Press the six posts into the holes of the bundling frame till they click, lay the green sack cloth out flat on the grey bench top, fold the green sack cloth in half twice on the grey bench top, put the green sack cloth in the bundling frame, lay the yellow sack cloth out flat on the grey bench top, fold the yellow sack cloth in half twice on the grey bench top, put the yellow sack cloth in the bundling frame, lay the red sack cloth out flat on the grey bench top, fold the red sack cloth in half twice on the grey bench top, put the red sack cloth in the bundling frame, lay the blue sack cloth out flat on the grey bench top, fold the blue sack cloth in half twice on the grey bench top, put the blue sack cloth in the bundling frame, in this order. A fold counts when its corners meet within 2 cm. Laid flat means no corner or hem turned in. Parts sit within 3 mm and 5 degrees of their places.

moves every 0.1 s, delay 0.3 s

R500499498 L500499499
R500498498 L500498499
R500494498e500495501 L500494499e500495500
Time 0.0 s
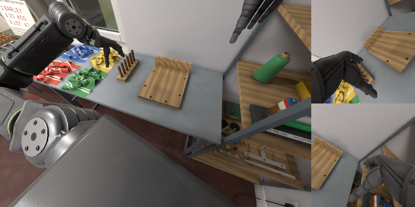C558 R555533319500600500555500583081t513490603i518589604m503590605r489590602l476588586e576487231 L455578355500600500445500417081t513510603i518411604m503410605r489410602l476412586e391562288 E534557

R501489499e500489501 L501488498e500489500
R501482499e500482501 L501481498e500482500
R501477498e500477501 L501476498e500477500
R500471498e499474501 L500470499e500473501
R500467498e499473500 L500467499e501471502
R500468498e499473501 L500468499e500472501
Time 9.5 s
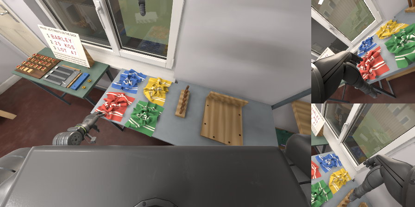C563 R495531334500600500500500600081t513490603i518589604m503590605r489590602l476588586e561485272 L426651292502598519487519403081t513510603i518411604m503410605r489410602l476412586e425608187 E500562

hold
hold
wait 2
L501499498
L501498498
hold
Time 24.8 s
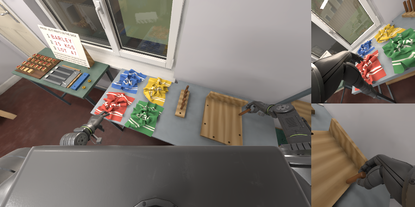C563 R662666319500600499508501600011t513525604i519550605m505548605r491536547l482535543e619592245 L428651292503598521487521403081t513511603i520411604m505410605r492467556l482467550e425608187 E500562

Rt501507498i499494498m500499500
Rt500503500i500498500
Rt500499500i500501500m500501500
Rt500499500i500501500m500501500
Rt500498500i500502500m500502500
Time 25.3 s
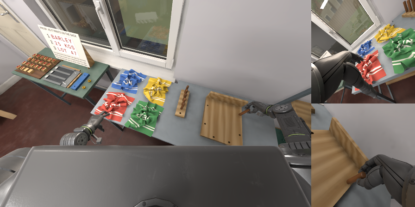C563 R662667319500600499508501600012t512525604i520550606m505548605r491536547l482535543e618592245 L428651292503598521487521403081t513511603i520411604m505410605r492467556l482467550e425608187 E500562

Rt500498500i500502500m500503500
Rt500495500i500507500m500508500r500499501l500500501
Rt500492500i500510500m500512500r500500503
Rt500495500r500499504l500499503
Rr500497504l501497504
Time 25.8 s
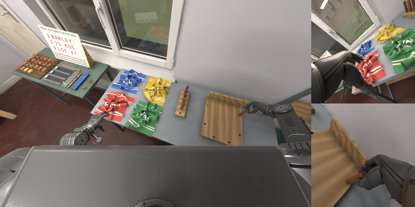C563 R662667319500600499508501600019t512521604i520554606m505552605r491536547l482535543e618592245 L428651292503598521487521403081t513511603i520411604m505410605r492467556l482467550e425608187 E500562

Rr500498504l501498505
hold
R499497500r500500502
R500486499r500500502l500500501
R498474499l500500501
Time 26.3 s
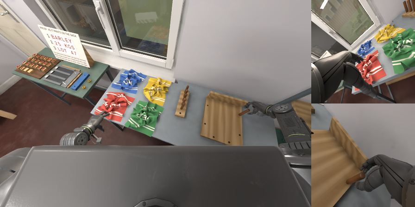C563 R662667319500600499508501600033t512516604i520562606m505562605r492533553l482532548e619592245 L428651292503598521487521403081t513511603i520411604m505410605r492467556l482467550e425608187 E500562

R487465501500499500500
R471465503500497500500
R451475505500493500500e516470476
R436487506500491501500e512474483
R428495507500489501500
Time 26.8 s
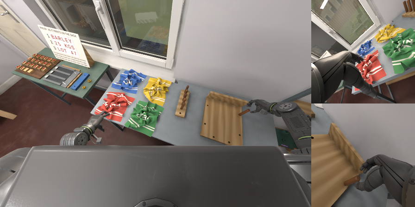C563 R659657319501600499508501600034t512516604i520562606m505562605r492534555l482532550e623586238 L428651292503598521487521403081t513511603i520411604m505410605r492467556l482467550e425608187 E500562

R426498508500489502500
R426499508501489501500
R425499508501489501500
R425499507501489501500
R425499508500489501500
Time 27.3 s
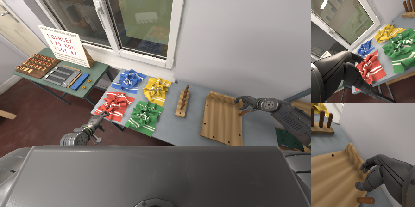C563 R632654322501600499494501600034t512516604i520562606m505562605r492534555l482532550e627578233 L428651292503598521487521403081t513511603i520411604m505410605r492467556l482467550e426608187 E500562

R426499508500490501500
R427498509500490501500
R427498509501490501500
R427499508501489500500
R427499508501489500500
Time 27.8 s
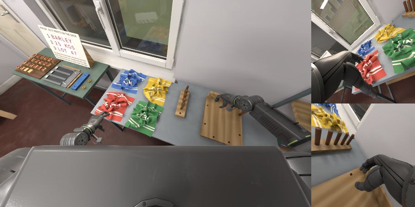C563 R601654326500600499479501598034t512516604i520562606m505562605r492534555l482532550e623587235 L428651292503598521487521403081t513511603i520411604m505410605r492467556l482467550e426608187 E500562

R427499508500489500500
R429499508500490501500
R433499507500491501500
R443498506501492501500
R455498504501493500500
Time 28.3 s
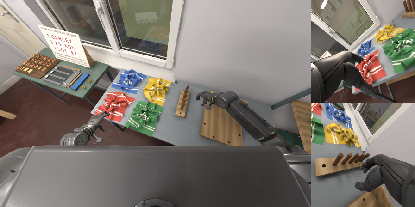C563 R571654329500600500464500593034t512516604i520562606m505562605r492534555l482532550e613601242 L428651292503598521487521403081t513511603i520411604m505410605r492467556l482467550e426608187 E500562

R472499502
hold
hold
hold
hold
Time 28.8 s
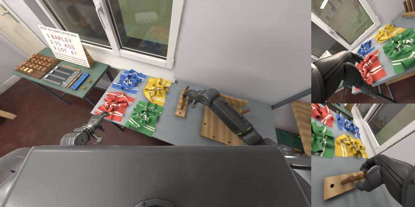C563 R554654331501600500456500590034t512516604i520562606m505562605r492534555l482532550e605608248 L428652292503598521487521403081t513511603i520411604m505410605r492467556l482467550e426608187 E500562

hold
hold
R501500500
hold
hold
R500500499
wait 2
R499508499
R499517499
R499526499499500500500
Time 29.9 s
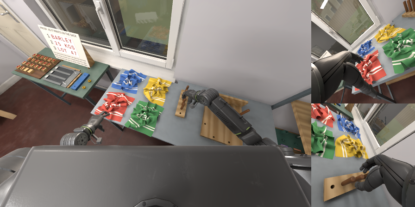C563 R554654331500600500456500590034t512516604i520562606m505562605r492534555l482532550e604608248 L428651292503598521487521403081t513511603i520411604m505410605r492467556l482467550e426608187 E500562

R499530500
R500529499
R500525499
R500516499
hold
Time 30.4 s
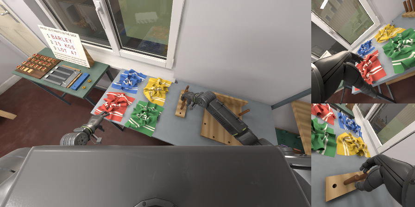C563 R553663331500600500456500590034t512516604i520562606m505562605r492534555l482532550e602611247 L428651292503598521487521403081t513511603i520411604m505410605r492467556l482467550e426608187 E500562

hold
hold
hold
Rt501505500i500493499m500495500
hold
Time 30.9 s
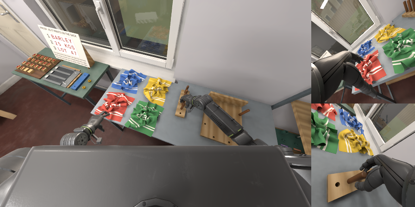C563 R553668331500600500456500590034t512516604i520562606m505562605r492534555l482532550e600612247 L428652292503598521487521403081t513511603i520411604m505410605r492467556l482467550e426608187 E500562

Rt500505500i500494500m500495500
Rt500504500i500496500m500495500
Rt500504500i500496500m500495500
Rt500504500i500495500m500495500
Rt500504500i500495500m500495500
Rt500504500i500495500m500495500
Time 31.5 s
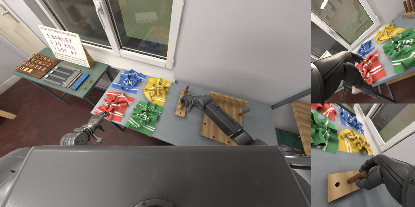C563 R553668331500600500456500590019t513523604i520553605m505554605r492534555l482532550e600612247 L428652292503598521487521403081t513511603i520411604m505410605r492467556l482467550e426608187 E500562

Rt500499500i500500499m500495500
Rt500502499i500498499m500499499
Rt501509498i499496499m500498499
Rt501514496i499494499m500497498r500500497l501500498
hold
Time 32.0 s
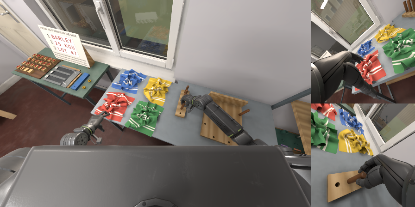C563 R553668331500600500456500590014t512523605i520550605m505549606r492534555l482532550e600612247 L428652292503598521487521403081t513511603i520411604m505410605r492467556l482467550e426608187 E500562

Ri499493498m500495498
R500493499t501511497r500500498l501500498
R500480499i498492497r500500498
R507470496m500494497r500500498l500500498
R520466489500501500500t501512496r500500498l500500498
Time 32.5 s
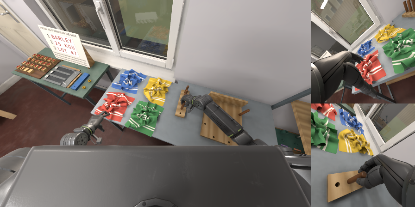C563 R553668331500600500456500590011t513526604i520550606m505550605r492534552l483532547e600611247 L428652292503598521487521403081t513511603i520411604m505410605r492467556l482467550e426608187 E500562

R536472481500502500500t501513496r500500498
R549483473500503501500t502515495i499492497r500501498l500501498
R558493468500503500500t502516495m499494497
R562498466500503500500r500501499
R563499466500503500500r500501499l500501499
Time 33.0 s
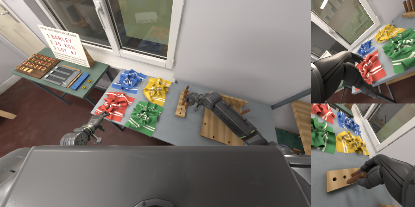C563 R563657326500600500458500591011t512526604i520549605m506549605r492534549l482533544e611603241 L428652292503598521487521403081t513511603i520411604m505410605r492467556l482467550e426608187 E500562

R562499467500503500500
R562500467500504500500
R563500467499504499500e526430494
R558499469499503499500i498491497r499501499l500501500e519435503
R549499473499502500500e512449505
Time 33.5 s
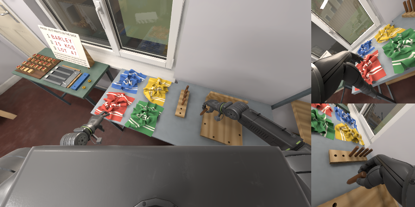C563 R587656314499600500462499592011t513526604i520549605m505549605r492535548l482534543e623586231 L428651292503598521487521403081t513511603i520411604m505410605r492467556l482467550e426608187 E500562

R540500478500502500500e506468497
R540500479500503499500e500492479
R549499475500504498500e491519453
R557499470500504499500e481538435
R560499466e472550437
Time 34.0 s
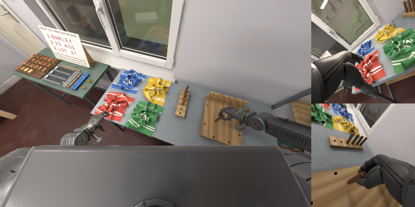C563 R608657302499600500466499594011t512526604i520549605m505549605r491536547l482535543e631562230 L428651292503598521487521403081t513511603i520411604m505410605r492467556l482467550e426608187 E500562

R559500465500502501500e469551451
R557501466500503500500e474540469
R553502469500503500500
R545501475
R534501481499502499500
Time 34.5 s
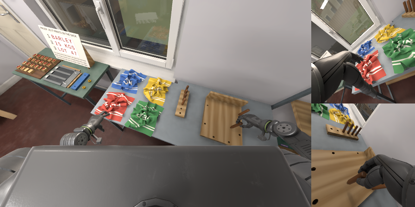C563 R633656290500600501470499595011t512526604i520549605m505549605r491536547l482535543e623575209 L428651293503598521487521403081t513511603i520411604m505410605r492467556l482467550e425608188 E500562

R520500489
R509500495499501499500
hold
hold
hold
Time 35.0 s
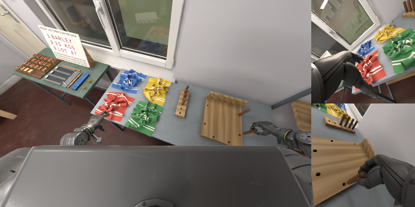C563 R649656281500600500473499596011t512526604i520549605m505549605r491536547l482535543e619583204 L428651292503598521487521403081t513511603i520411604m505410605r492467556l482467550e425608188 E500562

hold
hold
R499499501
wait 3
R497509501i498490496m500495498
R495517501
R495521501
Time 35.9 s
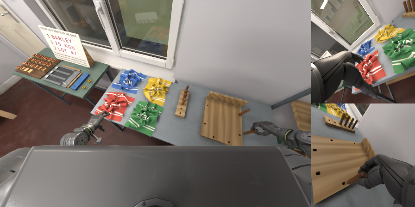C563 R649657281500600500473500596011t512526604i520549605m505549605r491536547l482535543e619582205 L428651292503598521487521403081t513511603i520411604m505410605r492467556l482467550e426608188 E500562

R496518500
R497514500
R499511500
hold
R499503500t503515495
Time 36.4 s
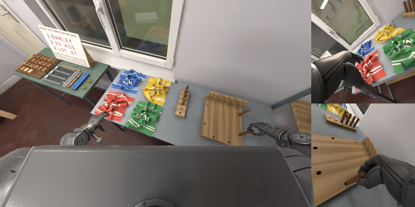C563 R647663281500600500473500596011t512526604i521549605m505549605r491536547l482535543e617587207 L428651292503598521487521403081t513511603i520411604m505410605r492467556l482467550e425608188 E500562

hold
hold
hold
R500494499
R500485499
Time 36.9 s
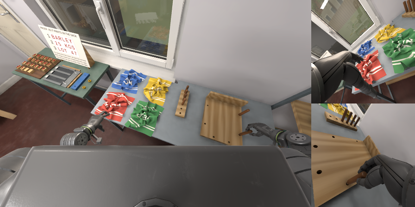C563 R648665282500600500473500596010t512526604i521548605m505549605r491536547l482535543e618588207 L428651292503598521487521403081t513511603i520411604m505410605r492467556l482467550e426608188 E500562

R500478500e506484492
R499476500
R498482500
hold
hold
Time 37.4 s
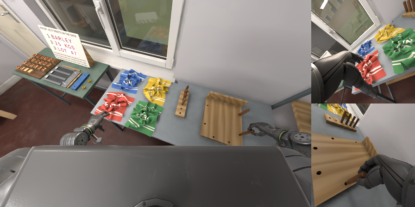C563 R647659281500600500474500596011t513526604i521549605m505549605r491536547l482535543e618583205 L428651292503598521487521403081t513511603i520411604m505410605r492467556l482467550e425608187 E500562

hold
hold
R501508501
R502517501t504515496i497490496
R502520500
R500517500
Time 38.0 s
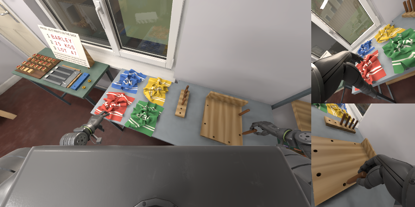C563 R647657281500600500473500596011t513526604i521549605m505549605r491536547l482535543e619582204 L428651292503598521487521403081t513511603i520411604m505410605r492467556l482467550e425608188 E500562

R499513500
R499510500
R499507500
hold
hold
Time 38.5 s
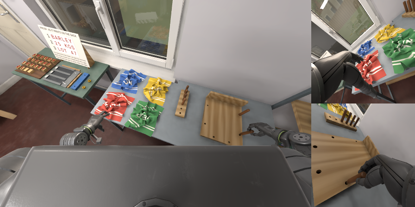C563 R648664282500600500473500596011t514526605i520549605m505549605r491536547l482535543e618587207 L428651292503598521487521403081t513511603i520411604m505410605r492467556l482467550e425608187 E500562

Rt501516495m500497499
hold
hold
R499494499
R499485499
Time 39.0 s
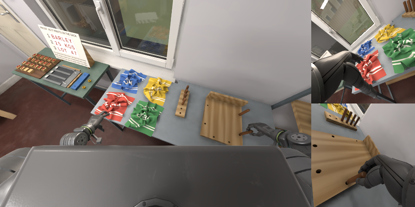C563 R648664282500600500473500596011t514526605i520549605m505549605r491536547l482535543e618587208 L428651292503598521487521403081t513511603i520411604m505410605r492467556l482467550e426608188 E500562

R500478500
R499476500e505484493
R499483500e504488496
hold
hold
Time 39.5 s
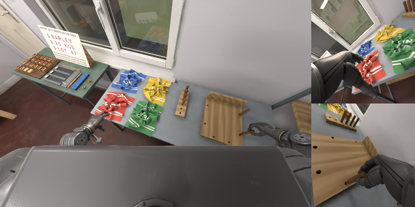C563 R648661281500600500474500596011t513526605i520549605m505549605r491536547l482535543e618585206 L428651292503598521487521403081t513511603i520411604m505410605r492467556l482467550e425608187 E500562

hold
hold
R500508500
R500516500
R500519499
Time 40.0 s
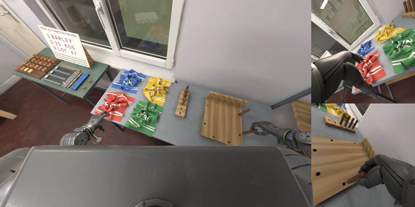C563 R648657281500600500473500596011t513526605i520549605m505549605r491536547l482535543e619582205 L428651292503598521487521403081t513511603i520411604m505410605r492467556l482467550e425608187 E500562

R500516500
R500512500
R499510500
hold
R499503500
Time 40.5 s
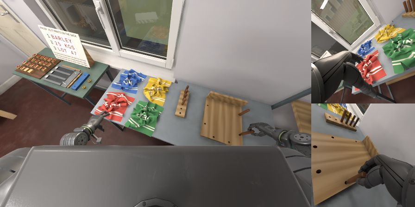C563 R648663281500600500473500596011t513526605i520549605m505549605r491536547l482535543e618586207 L428651292503598521487521403081t513511603i520411604m505410605r492467556l482467550e425608188 E500562

hold
hold
hold
R500493500
R499485500
R499477500
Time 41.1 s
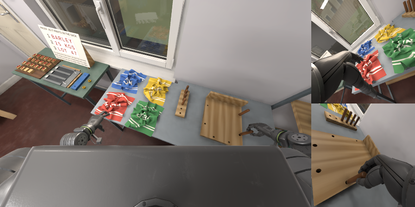C563 R649665282500600500473500596011t513526605i520549605m505549605r491536547l482535543e618587208 L428651292503598521487521403081t513511603i520411604m505410605r492467556l482467550e426608188 E500562

R499476500e505484492
R499482500e504488495
Rt501515495e503493498
hold
hold
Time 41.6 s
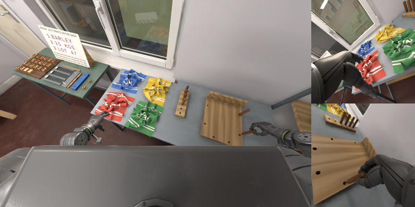C563 R648658281500600500473500596011t513526605i520549605m505549605r491536547l482535543e619583205 L428651292503598521487521403081t513511603i520411604m505410605r492467556l482467550e425608188 E500562

hold
hold
R498509498
R497517497
R497520497
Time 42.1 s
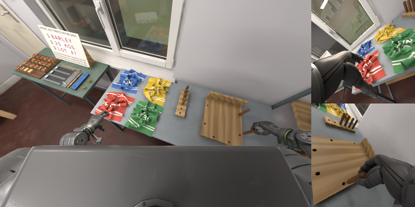C563 R648656281500600500473500596011t512526605i520549605m505550605r491536547l482535543e619581205 L428651292503598521487521403081t513511603i520411604m505410605r492467556l482467550e425608188 E500562

R498517498
R499513499
R499511499
hold
R499503500
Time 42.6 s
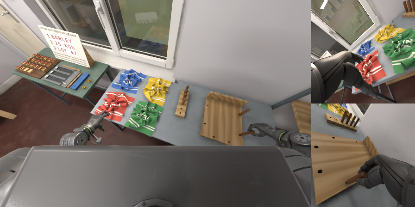C563 R648663281500600500473500596011t512526605i520549605m505550605r491536547l482535543e618586206 L428651292503598521487521403081t513511603i520411604m505410605r492467556l482467550e425608188 E500562

hold
hold
R499503500
R499506500
R499506500
hold
